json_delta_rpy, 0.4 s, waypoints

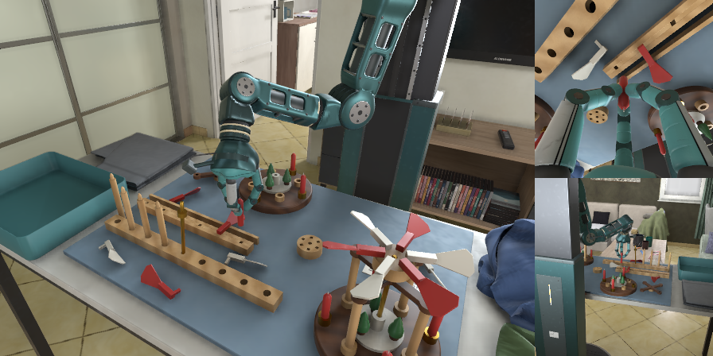R 390 -186 121, -3 2 -100, -93 -36 2, 8, tips 0 -12 152, 10 6 152, -12 7 152. Base. Camera 892 179 566, -74 -43 -52, -51 86 1

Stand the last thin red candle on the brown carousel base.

{"arm": {"position": {"x": -92.0, "y": -63.9, "z": 9.3}, "rotation": {"roll": -0.7, "pitch": 0.7, "yaw": -29.2}, "grip": 0.00, "thumb": {"thumb_x": 0.0, "thumb_y": 13.5, "thumb_z": -6.8}, "index": {"index_x": -17.6, "index_y": -10.5, "index_z": -11.8}, "middle": {"middle_x": 17.7, "middle_y": -10.1, "middle_z": -11.1}}, "base": {"forward": 0.1, "left": 0.0, "turn_left": 0.0}}
